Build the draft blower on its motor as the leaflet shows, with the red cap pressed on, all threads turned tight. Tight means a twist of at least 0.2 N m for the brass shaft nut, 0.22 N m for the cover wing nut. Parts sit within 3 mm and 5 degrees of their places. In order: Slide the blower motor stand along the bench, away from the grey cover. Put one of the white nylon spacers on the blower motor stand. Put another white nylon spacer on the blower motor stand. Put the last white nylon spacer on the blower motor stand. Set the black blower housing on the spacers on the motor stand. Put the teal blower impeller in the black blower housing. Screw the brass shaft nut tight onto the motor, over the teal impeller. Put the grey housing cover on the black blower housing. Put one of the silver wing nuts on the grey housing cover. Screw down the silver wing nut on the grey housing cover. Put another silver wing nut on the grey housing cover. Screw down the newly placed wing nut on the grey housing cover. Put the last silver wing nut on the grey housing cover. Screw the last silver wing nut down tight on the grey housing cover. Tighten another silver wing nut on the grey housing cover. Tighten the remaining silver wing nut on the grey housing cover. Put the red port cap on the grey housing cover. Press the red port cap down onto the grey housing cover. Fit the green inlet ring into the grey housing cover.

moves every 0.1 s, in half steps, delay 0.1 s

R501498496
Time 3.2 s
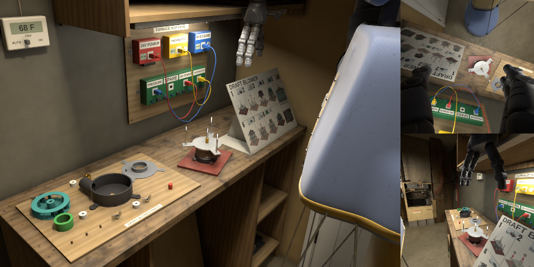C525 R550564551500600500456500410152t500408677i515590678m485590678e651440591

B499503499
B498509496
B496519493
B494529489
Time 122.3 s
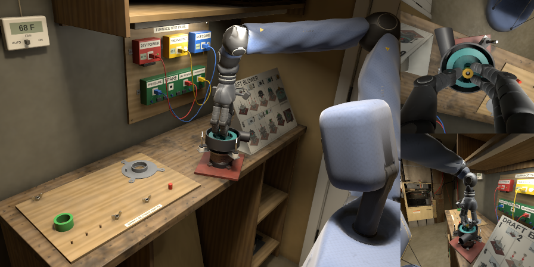C525 R527627530501600499467500406016t500479676i515516677m485519677e636533510

R500496497502402501500
R498496496502400501500e498484482
R498498499500404500500t500501500i500495498
R498498496500404500500e498496496
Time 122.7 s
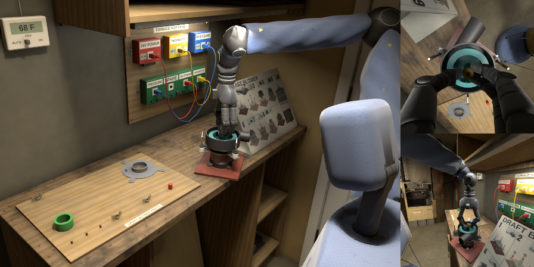C525 R527627531500600500539500408016t500479675i515516678m485519677e635529506

R498498496500404500500i500495498
R498496496502404501500i500495498e502504504
R496496495500406503500
R499496494499406502500i500495498e503506507
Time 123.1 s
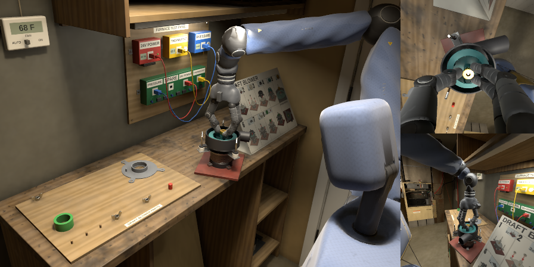C525 R526627530501600500590499456016t500479676i515516677m485519677e635528504

R499496494500406500500i500495498e500504507
R499498494502404501500
R499498494500406500500e502504504
R500496493500406500500i500495499m500499500e500508507
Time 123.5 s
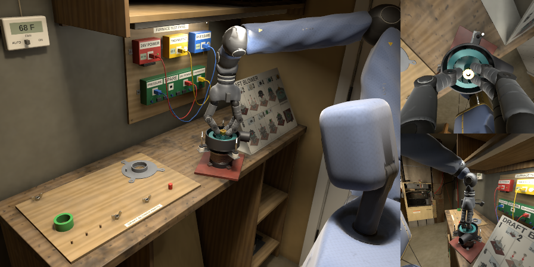C525 R526627530500600500597500525015t500479676i515515677m485519677e635528504

R501498496500406500500
R502496494500406500500e504504505
R502496494500406500500
R501498496500408500500m500499499e504506508
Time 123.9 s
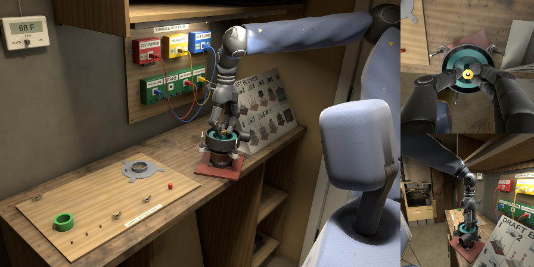C525 R526627530501600500557500582015t500479676i515514677m485519678e635528504

R501498496500432500500
R502498497500468500500t500501500i500497499
hold
hold
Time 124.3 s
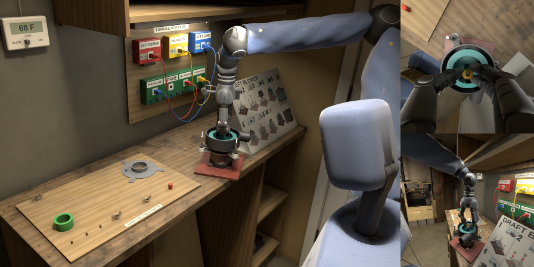C525 R526627530501600500513500599015t500479676i515514677m485518677e635528504

R501498496500504500500t500499501i500499500m500503501
R501498496500514500500t500503499i500498499m500499500e503518524
R500498497500528500500t500507497i500495498m500496499
R500498497500556500500t500511496i500492497m500492498
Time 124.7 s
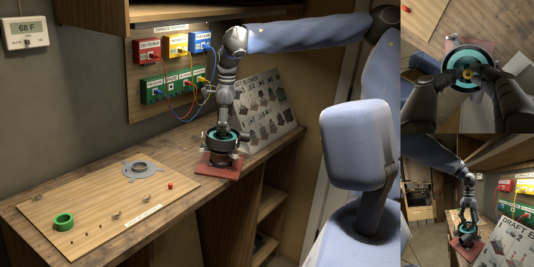C525 R526627529500600500517500599016t500479676i515515677m485520677e636529506

R500498497500584500500
R500498497500598500500e501520523
R501496498500598500500m500493498
R500496497500598500500
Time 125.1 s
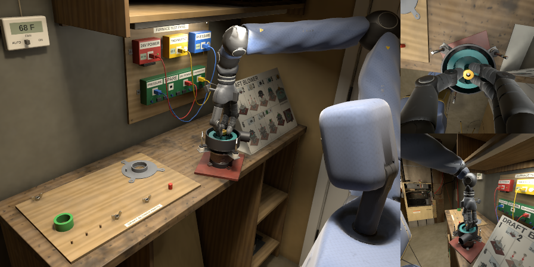C525 R526627530500600500566500575011t500481675i515513677m485518677e636533510

R500498497500600500500e498518520
R498498499498600499500
R500496497498598499500
R500498497501598498500e498516516
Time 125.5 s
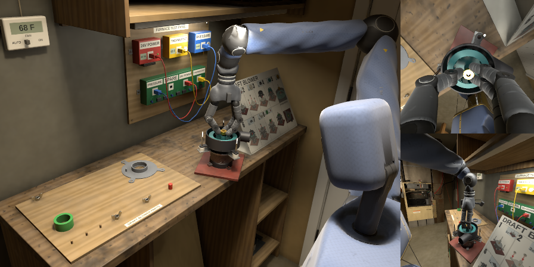C525 R526627530500600500599500510011t500482675i515513677m485518677e636536514

R500498497501598498500
R500496497500598500500e500514514
R500498497500598500500
R501498496500596500500e500514514
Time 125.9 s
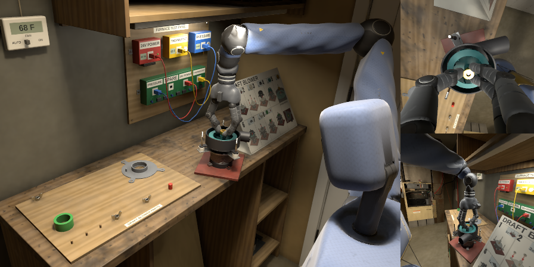C525 R527627531500600500581500441011t500482675i515513677m485518677e636539517

R499498494500594500500
R499496494500596500500e500512510
R498498496500596500500e499506504
R498498496500594500500e500502503
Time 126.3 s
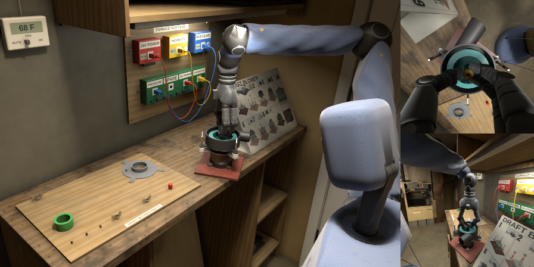C525 R527627531500600500522500402011t500481675i515513677m485517677e636542519

R498496496500594500500e500502503
R498498496500594500500e500504503
R498498496500596500500e502504504
R500496497500594500500e502504504
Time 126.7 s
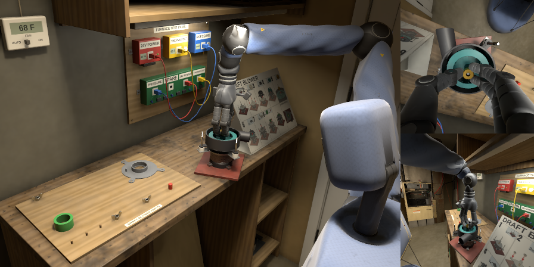C525 R527627530500600500453500412011t500481675i515513677m485517677e636542519

R498498499500594500500e502504504
R497498498500596500500e500504503
R498496496500594500500e500504503
R498498499500596500500e500504503
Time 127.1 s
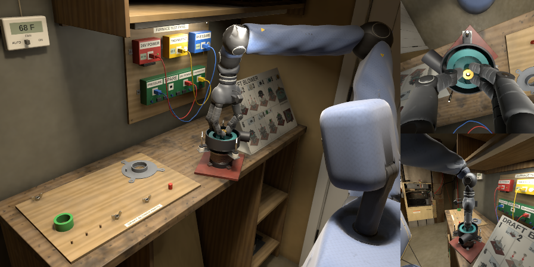C525 R527627530500600500407500464011t500481676i515512677m485517677e636542519

R498498499500596500500e502504504
R500496497501594498500e501504506
R500498497501594498500e499504504
R498498499500594500500e502504504
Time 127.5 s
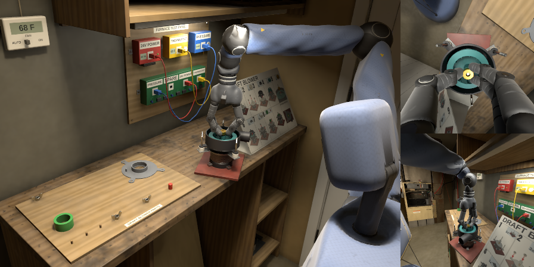C525 R527627530501600500406501533011t500481675i515512677m485517677e636542519

R500496497502592501500e503504502
R501498498502564501500
R501498498500528500500
hold
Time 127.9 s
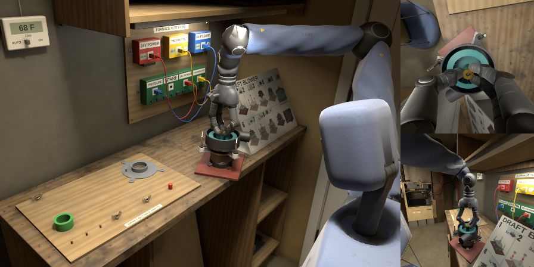C525 R527627529500600500442500582011t500481675i515512677m485517677e636542520

hold
R501496498500486500500t500505498i500497499m500496498
R501496498500470500500t500501500i500499500m500499500e502496497
R503498500502442501500t500499500i500501500m500501500
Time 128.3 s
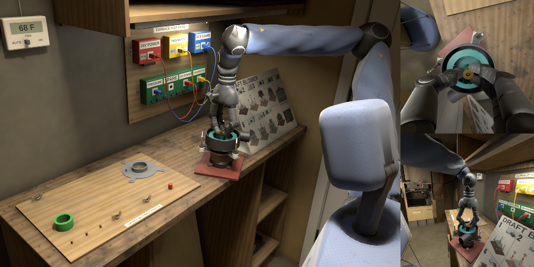C525 R527627529500600499442501582011t500481675i515513677m485517677e636542520

R503498500502418501500t500499500i500501500m500502500e504492491
R502498501500406500500
R500496500500404500500e500490490
R501496498500404500500i500498499
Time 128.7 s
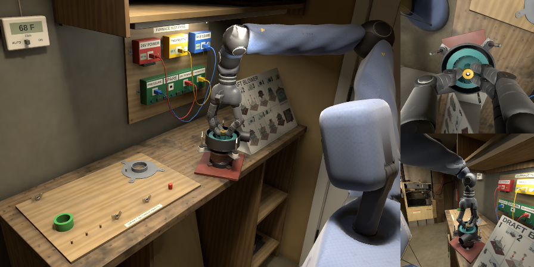C525 R527627530500600499409500540016t500479676i515516678m485518677e637540518

R501496498502404501500e501488488
R498498499502406501500
R500496500502406501500i500497498e499490487
R500498500500404500500t500501499
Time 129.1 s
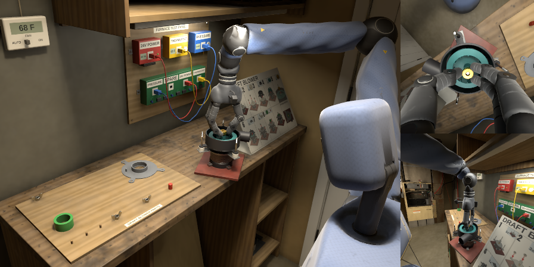C525 R527627530500600500404500471016t500479676i515516677m485519677e637537515

R498496499500404500500e498488486
R498496499502404501500i500496499
R498496499502402501500e499486484
R500498497500400500500t500502500i500495499
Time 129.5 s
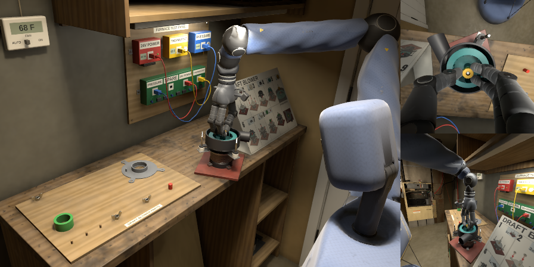C525 R527627530500600500447500415016t500479675i515516677m485519677e636534511

R497496498500400500500e496484485
R498498499502402501500i500495499
R498496496502402501500i500494498e498484482
R500498497500402500500
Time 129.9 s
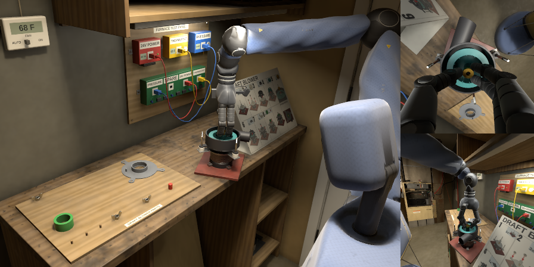C525 R527627530500600500519500402016t500479676i515516677m485519677e636531508

R498498496500402500500
R498498496502404501500i500494497e500502503
R496496495500406503500i500494498
R498496496499406502500t500501499e503506507
